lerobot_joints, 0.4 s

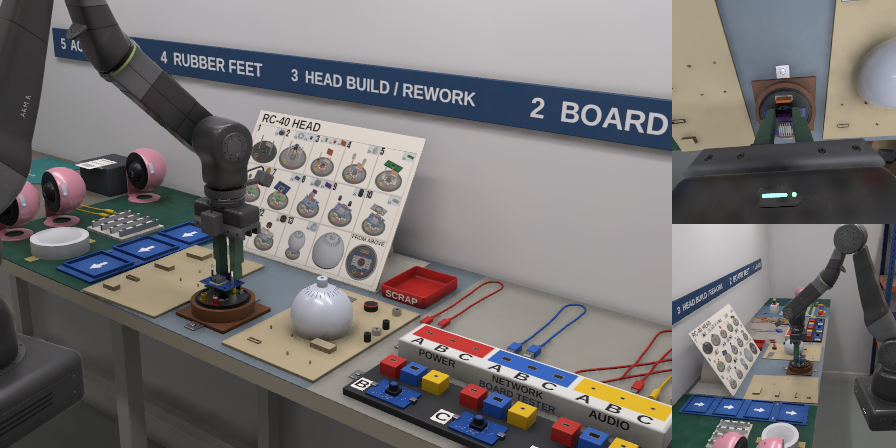R joints 24 32 101 1 45 -15, 415 -228 76, 2 0 -100, -18 -98 -1, 23. Torso joints 435. Base. Camera -630 -959 596, 84 43 -33, 45 -89 1
{"j1.pos": 24.2, "j2.pos": 32.2, "j3.pos": 101.4, "j4.pos": 1.0, "j5.pos": 45.2, "j6.pos": -14.6, "grip.pos": 21, "t1.pos": 434.7, "forward.pos": 0.0, "left.pos": 0.0, "turn_left.pos": 0.0}

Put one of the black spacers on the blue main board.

{"j1.pos": 24.6, "j2.pos": 30.1, "j3.pos": 100.0, "j4.pos": 0.9, "j5.pos": 48.7, "j6.pos": -15.0, "grip.pos": 21, "t1.pos": 434.8, "forward.pos": 0.0, "left.pos": 0.0, "turn_left.pos": 0.0}
